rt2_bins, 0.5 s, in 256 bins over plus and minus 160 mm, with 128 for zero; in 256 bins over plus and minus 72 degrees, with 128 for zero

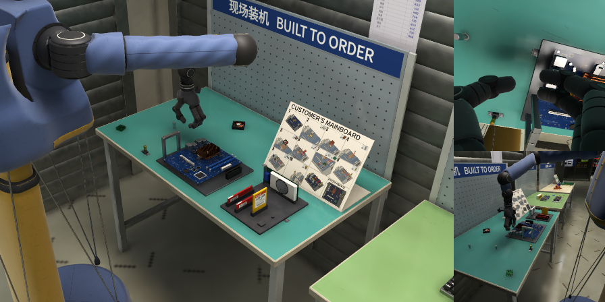R 666 -133 93, 0 -1 -100, 7 -100 1, 33, tips 0 -32 159, 15 24 160, -15 24 160. Base. Camera -777 -1670 1309, 62 56 -54, 67 -74 1

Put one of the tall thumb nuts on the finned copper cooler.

0 149 216 115 129 129 141 220 128 134 126 128 125 126 128 125 126 128 128 128
